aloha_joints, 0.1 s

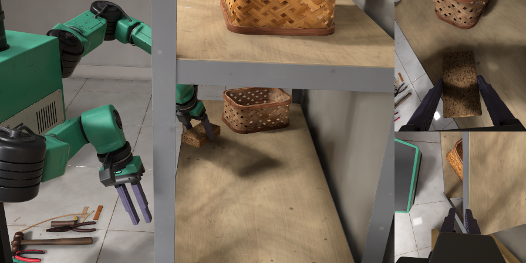R joints 94 25 -110 134 60 -77 14, 362 24 657, 31 7 -95, 93 17 32, 18. L joints 58 102 -74 115 -124 76 99, 331 487 645, 12 52 -84, 97 -23 -1, 63. Torso joints 511. Camera 768 -787 1312, -30 85 -44, 94 34 3
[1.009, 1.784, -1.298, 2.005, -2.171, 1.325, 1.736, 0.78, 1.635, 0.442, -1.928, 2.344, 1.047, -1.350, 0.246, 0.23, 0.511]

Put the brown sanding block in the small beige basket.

[1.043, 1.853, -1.235, 1.964, -2.080, 1.314, 1.547, 0.66, 1.636, 0.443, -1.925, 2.344, 1.051, -1.352, 0.245, 0.23, 0.510]
